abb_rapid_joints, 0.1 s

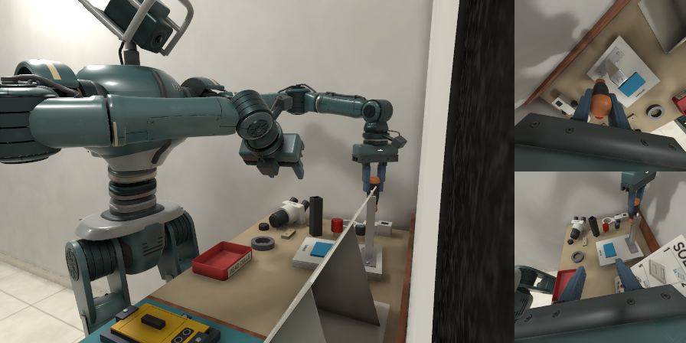R joints 84 25 -86 91 -56 51 -52, 438 89 295, -19 79 -59, 97 24 1, 54. L joints 97 56 -106 75 97 -82 -27, 529 399 212, 0 0 -100, -71 -70 0, 29. Torso joints 489. Base. Camera 793 -459 418, -61 77 -18, 79 62 -2
T_ROB_R: MoveAbsJ [83.8,24.8,-86.3,91.2,-56.2,50.9,-52.5], vmax, fine, tool0;
T_ROB_R: g_MoveTo 54.4;
T_ROB_L: MoveAbsJ [97.2,55.5,-105.8,74.9,96.7,-81.7,-27.0], vmax, fine, tool0;
T_ROB_L: g_MoveTo 28.7;
Set_torso [489.5];
Set_base [0.0,0.0,0.0];

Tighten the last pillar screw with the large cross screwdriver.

T_ROB_R: MoveAbsJ [83.6,24.8,-86.4,91.1,-56.3,50.8,-52.6], vmax, fine, tool0;
T_ROB_L: MoveAbsJ [98.0,55.3,-107.4,74.8,97.5,-80.8,-0.3], vmax, fine, tool0;
T_ROB_L: g_MoveTo 1.4;
Set_torso [491.3];
Set_base [0.0,-0.1,0.0];
